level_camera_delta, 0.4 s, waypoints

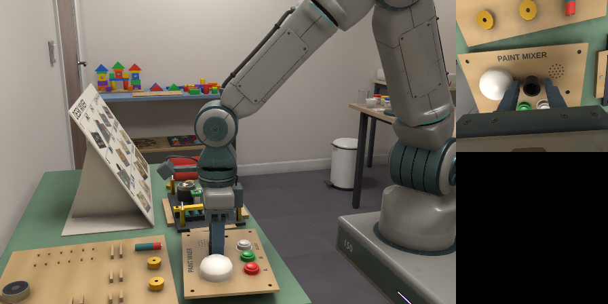R -21 379 679, -1 100 -1, -12 1 99, 43. Base. Camera 423, 0 29 96, 100 0 0

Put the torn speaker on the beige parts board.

R494457524500504500500 B500500500
